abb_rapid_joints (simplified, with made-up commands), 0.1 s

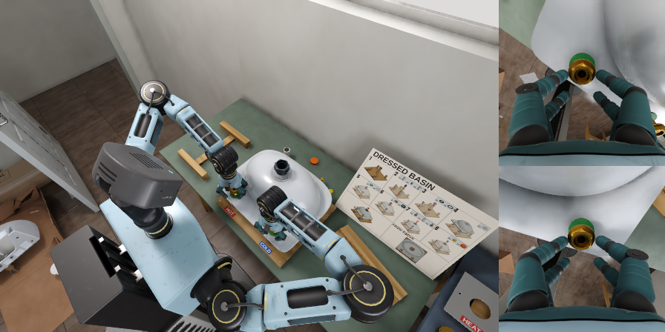R joints 104 46 -106 135 -87 79 -22, 319 -117 164, 0 0 -100, 34 -94 0, 37, tips 18 -26 131, 19 27 131, -19 27 131, -19 -27 131. L joints 118 37 -118 133 -80 68 37, 323 100 163, 0 0 -100, 63 -78 0, 37, tips 19 27 131, 19 -27 131, -19 -26 131, -19 26 131. Torso joints 668. Base. Camera 82 -343 1013, 35 47 -81, 73 -68 -7
T_ROB_R: MoveAbsJ [104.4,45.7,-105.8,135.1,-86.8,79.3,-22.5], v10, fine, tool0;
T_ROB_R: g_MoveTo 37.2;
T_ROB_R: Set_thumb [18.4,-26.5,130.9];
T_ROB_R: Set_index [18.6,26.9,131.1];
T_ROB_R: Set_middle [-18.6,26.7,130.9];
T_ROB_R: Set_ring [-18.6,-26.8,130.7];
T_ROB_L: MoveAbsJ [117.9,37.4,-118.2,132.6,-80.1,68.1,36.9], v10, fine, tool0;
T_ROB_L: g_MoveTo 37.5;
T_ROB_L: Set_thumb [18.9,27.1,130.7];
T_ROB_L: Set_index [18.6,-26.5,131.1];
T_ROB_L: Set_middle [-18.6,-26.3,131.2];
T_ROB_L: Set_ring [-18.6,26.4,131.1];
Set_torso [667.8];
Set_base [0.0,0.0,0.0];

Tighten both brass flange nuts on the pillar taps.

T_ROB_R: MoveAbsJ [103.9,47.8,-105.6,134.5,-87.1,79.9,-62.5], v100, fine, tool0;
T_ROB_R: g_MoveTo 37.5;
T_ROB_R: Set_thumb [18.4,-26.3,130.9];
T_ROB_R: Set_index [18.6,26.8,131.2];
T_ROB_R: Set_middle [-18.6,26.8,130.8];
T_ROB_L: MoveAbsJ [119.0,34.7,-119.5,129.8,-78.4,66.3,73.1], v150, fine, tool0;
T_ROB_L: g_MoveTo 37.8;
T_ROB_L: Set_thumb [18.9,27.0,130.7];
T_ROB_L: Set_index [18.6,-27.0,130.7];
T_ROB_L: Set_middle [-18.6,-26.2,131.2];
T_ROB_L: Set_ring [-18.6,25.9,131.1];
